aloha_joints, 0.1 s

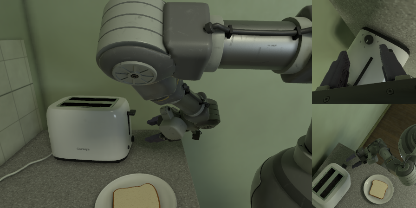R joints -49 84 -50 134 -5 -80 9, 516 12 89, 85 13 -51, -47 60 -65, 54. Torso joints 304. Camera 83 435 406, 65 -68 -34, -72 -70 0
[-0.864, 1.457, -0.875, 2.335, -0.081, -1.396, 0.163, 0.57, 0.304]

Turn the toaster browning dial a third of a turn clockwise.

[-0.845, 1.526, -0.836, 2.272, -0.009, -1.421, 0.134, 0.54, 0.303]
